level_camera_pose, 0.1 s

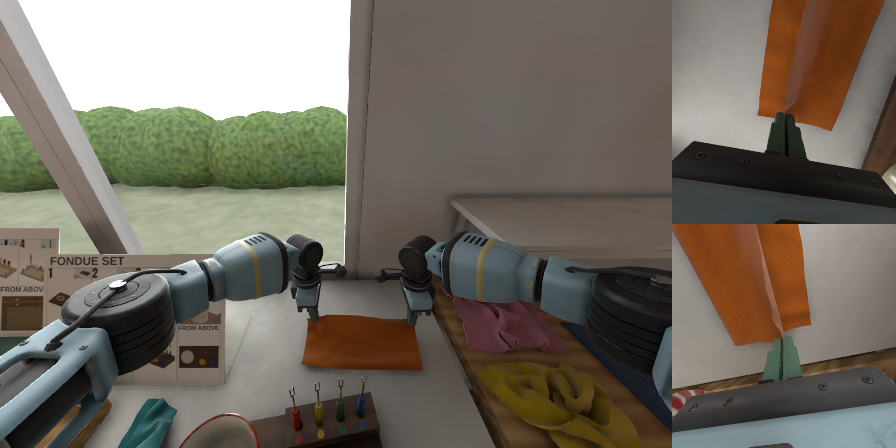R 203 512 407, 7 100 -4, 3 3 100, 2. L -59 513 417, 8 100 -5, -3 -5 -100, 2. Base. Head 0 29. Camera 577, 0 48 88, 100 0 0
R551628352507600496503503600002 L485628354508600495497495400002 B500500500 E500500

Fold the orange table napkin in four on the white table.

R551632355507600494503506600000 L486633359507600493496494400000 E501500
